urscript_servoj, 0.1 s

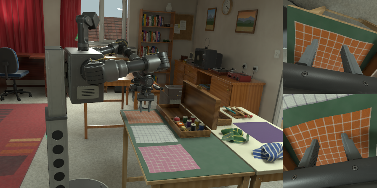R joints 99 -2 -111 97 -67 7 108, 464 0 83, -1 0 -100, -99 17 1, 47. L joints 105 28 -121 111 -63 5 74, 487 214 93, -1 -1 -100, 99 -10 -1, 48. Torso joints 698. Base. Camera -171 -1456 642, 37 89 -27, 93 -37 5
servoj([1.7352, -0.0340, -1.9454, 1.6846, -1.1775, 0.1267, 1.8799]) # right
rq_move(145) # right
servoj([1.8367, 0.4904, -2.1043, 1.9384, -1.1008, 0.0869, 1.2989]) # left
rq_move(144) # left
set_torso([0.698])
set_base([0.000, 0.000, 0.0000])

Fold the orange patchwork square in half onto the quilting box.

servoj([1.8139, 0.4204, -2.0963, 1.8946, -1.1023, 0.0799, 1.2758]) # left
